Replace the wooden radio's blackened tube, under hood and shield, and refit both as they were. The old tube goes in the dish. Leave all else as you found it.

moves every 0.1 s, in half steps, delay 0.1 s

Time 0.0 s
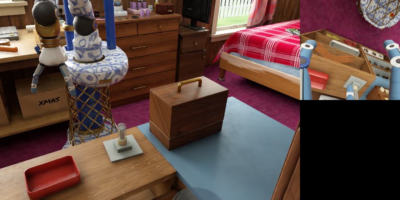C530 R418600453500600500593500537142t500418647i571541647m429541647e417491519

hold
B503502500
B510506500
B519511500
B528516500
B534521500
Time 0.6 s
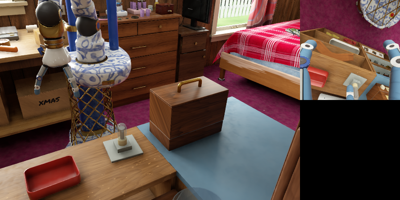C530 R425600448500600500593500537142t500418647i571541647m429541647e424491514

B538523500
B540524500
B538523499
B534520499
B528516500
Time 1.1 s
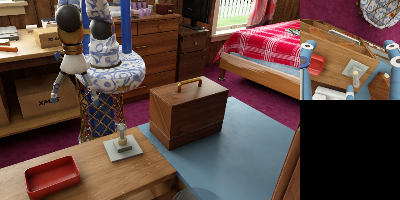C530 R443600435500600500593500537142t500418647i571541647m429541647e440491502

B520512500
B510506500
hold
hold
hold
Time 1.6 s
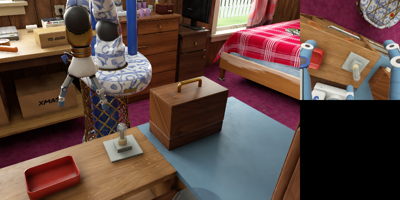C530 R449600430500600500593500537142t500418647i571541647m429541647e448491496

R517488502500508500500t500501500i499500500m501500500
R533476505500516500500t500507500i494497500m506497500
R551472509500524500500t500512500i490494500m510494500
R566474511500530500500t500511500i491494500m509494500
R574476510500534500500t500509499i491495499m509495499
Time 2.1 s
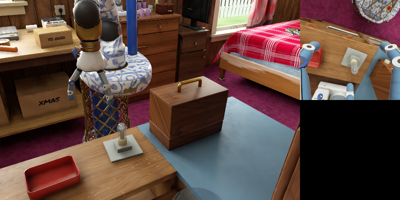C530 R459595432500600500598500521126t500429647i561535647m439535647e452489500

R576476511501536499500t500506500i491495500m509495500
R576474511501536499500t500505500i490495500m510495500
R576474511500534500500t500505500i490494500m510494500
R577474510500534500500t500507500i490494500m510494500
R577476510500536497500t500508500i490494500m510494500
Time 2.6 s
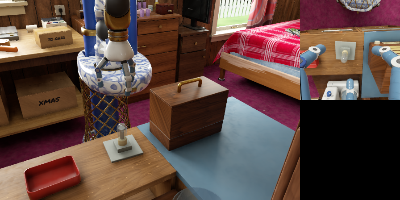C530 R478589434499600500600501491101t500438647i549528647m451528647e457488503

R576476511500536497500t500508500i490494500m510494500
R576474511500536500500t500508500i490494500m510494500
R576474511500536500500t500508500i490494500m510494500
R576476511501536499500t500509500i496497500m504497500
R576476511501534499500t500511500i496498500m504498500
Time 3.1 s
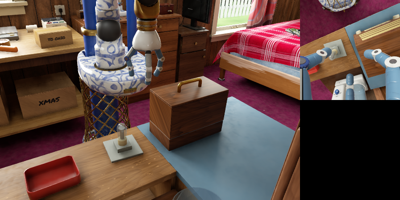C530 R499582437499600500590501457070t500450647i535520647m465520647e463488503

R576474511500536497500t500512500
R576474511500536497500t500506499i489494497m511494497
R576474511500536500500t500501500i499499500m501499500
R577476510500536500500t500502500
R576476511500534497500
